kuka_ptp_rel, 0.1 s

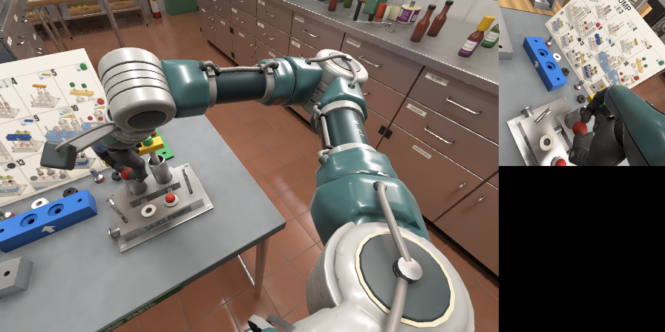R joints 89 57 -73 131 69 -83 59, 461 -103 1009, 0 1 -100, 97 25 0, 8, tips 18 30 107, 18 62 108, 6 44 65, -10 42 58, -22 41 53. Torso joints 628. Base. Head -47 49. Camera 106 -60 1347, 45 -48 -75, -73 -69 0

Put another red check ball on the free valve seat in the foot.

PTP_REL {A1 -2.83, A2 0.33, A3 -1.46, A4 0.76, A5 -3.81, A6 1.56, A7 0.92}
GRIP(0.0)
